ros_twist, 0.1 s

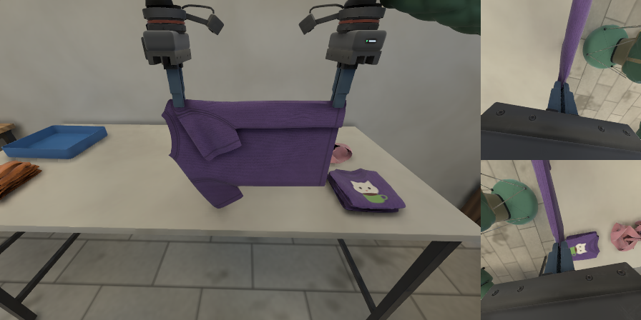R 549 -224 333, 0 0 -100, 100 -5 0, 3. L 566 108 333, 0 0 -100, -100 5 0, 3. Base. Camera 149 -5 442, 85 -3 -53, -4 -100 0

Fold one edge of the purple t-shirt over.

right_twist: {linear: {x: 0.001, y: -0.001, z: -0.005}, angular: {x: 0.00, y: 0.00, z: 0.00}}
right_gripper: {position: 0.001}
left_twist: {linear: {x: 0.000, y: 0.000, z: 0.000}, angular: {x: 0.00, y: 0.00, z: 0.00}}
left_gripper: {position: 0.000}
cmd_vel: {linear: {x: 0.000, y: 0.000}, angular: {z: 0.00}}
